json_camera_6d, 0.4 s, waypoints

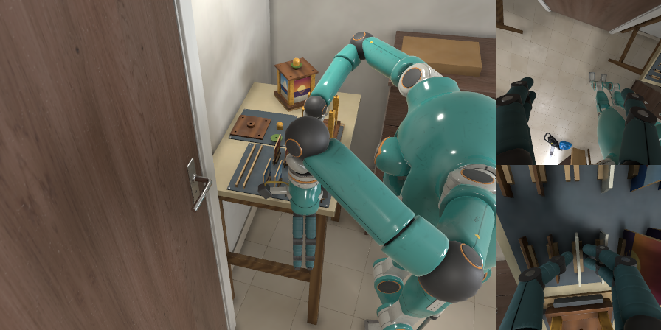R 218 -18 1640, -1 74 68, -95 -21 22, 14, tips 0 -16 146, 12 15 147, -12 15 146. L 108 131 892, 5 74 67, 7 -67 74, 126, tips 0 75 145, 12 -74 147, -12 -74 147. Base. Camera 1111, -5 -75 -66
{"right": {"position": [0.218, -0.018, 1.640], "rotation": [-0.302, 0.643, -0.704, -0.953, -0.211, 0.217], "gripper": 0.014, "thumb": [0.000, -0.016, 0.146], "index": [0.012, 0.015, 0.147], "middle": [-0.012, 0.015, 0.146]}, "left": {"position": [0.108, 0.131, 0.892], "rotation": [-0.997, -0.006, 0.083, 0.065, -0.669, 0.740], "gripper": 0.126, "thumb": [0.000, 0.075, 0.145], "index": [0.012, -0.074, 0.147], "middle": [-0.012, -0.074, 0.147]}, "base": [0.000, 0.000, 0.000]}

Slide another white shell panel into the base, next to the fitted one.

{"right": {"position": [0.218, -0.016, 1.642], "rotation": [-0.303, 0.643, -0.703, -0.953, -0.212, 0.217], "gripper": 0.005, "thumb": [0.000, -0.010, 0.146], "index": [0.012, 0.010, 0.147], "middle": [-0.012, 0.011, 0.146]}, "left": {"position": [0.108, 0.130, 0.892], "rotation": [-0.996, -0.004, 0.086, 0.067, -0.664, 0.745], "gripper": 0.126, "thumb": [0.000, 0.075, 0.145], "index": [0.012, -0.074, 0.147], "middle": [-0.012, -0.074, 0.147]}, "base": [0.000, 0.000, 0.000]}
